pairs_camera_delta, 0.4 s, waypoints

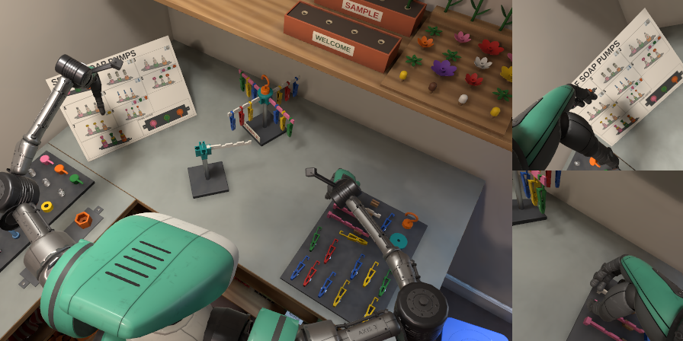R 224 62 1276, -19 45 87, 48 -73 49, 20, tips 15 29 125, 24 64 125, 6 64 125, -10 40 66, -21 39 60. L -459 -215 1241, 1 57 82, 34 77 -54, 96, tips 15 12 123, 21 -106 124, 4 -106 125, -13 -107 122, -28 -104 102. Base. Camera 1181, 0 -58 -82

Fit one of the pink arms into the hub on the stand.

R: position x=+50 y=+38 z=+24 rotation rx=-0.2 ry=+1.6 rz=+5.4 grip=+1 thumb thumb_x=+0 thumb_y=-1 thumb_z=+0 index index_x=+0 index_y=+0 index_z=+0 middle middle_x=+0 middle_y=+0 middle_z=+0 ring ring_x=+0 ring_y=+0 ring_z=-1 little little_x=+0 little_y=+0 little_z=+0 | L: position x=+0 y=+0 z=+0 | base forward=+0 left=+0 turn_left=+0.0
